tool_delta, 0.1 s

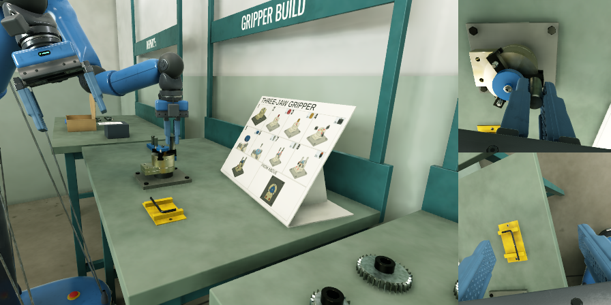R -284 66 511, 39 91 -15, -86 30 -42, 94. L -173 178 859, 0 100 0, 94 0 33, 16. Base. Camera 305, 1 24 97, 100 -3 0

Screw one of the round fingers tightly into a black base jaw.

R500500500 L500499499500500555484 B500500500
